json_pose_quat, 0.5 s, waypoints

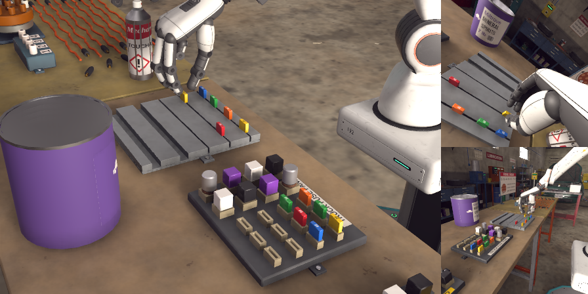R 529 -227 43, 6 -1 -100, 100 -2 6, 16, tips 21 48 177, 33 85 178, 8 85 178, -14 57 94, -30 55 84. Base. Camera 1001 734 532, -43 -74 -52, -87 50 2
{"arm": {"position": [0.529, -0.227, 0.043], "rotation": [0.024, 0.715, 0.698, 0.018], "gripper": 0.016, "thumb": [0.021, 0.048, 0.177], "index": [0.033, 0.085, 0.178], "middle": [0.008, 0.085, 0.178], "ring": [-0.014, 0.057, 0.094], "little": [-0.030, 0.055, 0.084]}, "base": [0.000, 0.000, 0.000]}

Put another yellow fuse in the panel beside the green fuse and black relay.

{"arm": {"position": [0.529, -0.225, 0.039], "index": [0.034, 0.085, 0.179], "ring": [-0.014, 0.057, 0.093]}}
